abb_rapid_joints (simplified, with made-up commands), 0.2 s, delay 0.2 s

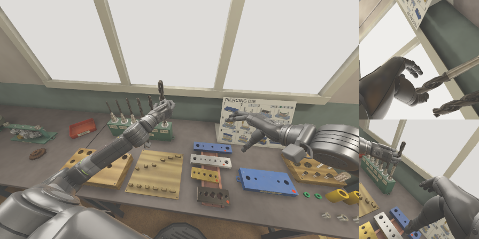R joints 85 57 -80 128 -116 36 -138, 419 -52 303, 18 45 -88, 66 60 44, 96, tips 15 -12 123, 21 106 124, 4 106 125, -13 107 122, -28 104 102. L joints 10 48 -16 131 -9 -43 -33, 505 292 292, 86 52 0, -52 86 -5, 45, tips 15 -17 125, 23 -77 126, 6 -77 126, -10 -41 66, -22 -39 60. Torso joints 373. Base. Head 21 41. Camera 71 31 626, 70 28 -66, 36 -93 0
T_ROB_R: MoveAbsJ [84.8,57.3,-80.0,127.5,-115.7,35.7,-138.2], v10, fine, tool0;
T_ROB_R: g_MoveTo 96.0;
T_ROB_R: Set_thumb [14.9,-12.0,123.1];
T_ROB_R: Set_index [21.1,105.6,124.2];
T_ROB_R: Set_middle [4.0,106.3,125.3];
T_ROB_R: Set_ring [-12.5,106.7,121.6];
T_ROB_R: Set_little [-28.1,104.4,102.2];
T_ROB_L: MoveAbsJ [10.2,48.0,-16.1,131.1,-8.9,-42.6,-32.6], v10, fine, tool0;
T_ROB_L: g_MoveTo 45.1;
T_ROB_L: Set_thumb [15.2,-16.9,124.6];
T_ROB_L: Set_index [23.3,-76.8,126.0];
T_ROB_L: Set_middle [6.2,-77.1,125.6];
T_ROB_L: Set_ring [-10.1,-40.6,66.3];
T_ROB_L: Set_little [-21.6,-38.7,59.7];
Set_torso [373.1];
Set_base [0.0,0.0,0.0];
Set_head [21.4,40.8];

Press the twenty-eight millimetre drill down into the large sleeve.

T_ROB_R: MoveAbsJ [84.8,57.4,-80.0,127.6,-115.7,35.7,-138.2], v10, fine, tool0;
T_ROB_L: MoveAbsJ [22.7,46.7,-13.9,136.1,8.6,-61.1,-27.5], v300, fine, tool0;
T_ROB_L: g_MoveTo 45.5;
T_ROB_L: Set_thumb [15.3,-16.9,124.6];
T_ROB_L: Set_index [23.3,-76.9,126.0];
T_ROB_L: Set_middle [6.2,-77.2,125.6];
T_ROB_L: Set_ring [-10.1,-40.7,65.8];
T_ROB_L: Set_little [-21.4,-38.6,59.7];
Set_base [0.0,-0.2,0.0];
Set_head [21.5,40.7];
